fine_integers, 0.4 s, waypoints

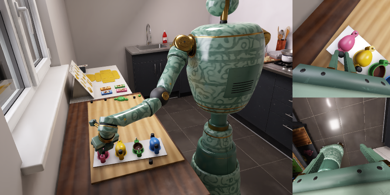R 435 -279 104, 0 0 -100, 0 -100 0, 110. L -167 727 93, 46 20 -87, 41 -91 1, 18. Base. Camera -986 705 695, 89 -22 -40, -27 -96 -6
43453,-27857,10387,31413,-4,-8,11000,-16709,72730,9319,-28787,-6116,-7665,1756,0,0,0

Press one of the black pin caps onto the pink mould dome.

43444,-27899,10385,31418,-5,2,11000,-16252,73416,8876,-28654,-6248,-7653,733,18,-4,-1
